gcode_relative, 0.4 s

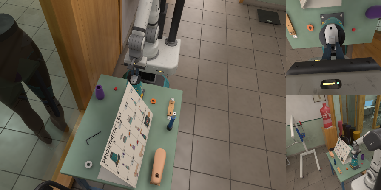R 359 -20 199, -1 0 -100, -2 -100 0, 12. Base. Camera 1109 108 1105, -56 -5 -82, -19 98 6

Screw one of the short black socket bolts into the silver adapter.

G91 G1 X-20.4 Y5.9 Z-0.4 A0.0 B0.0 C0.0 S12.2
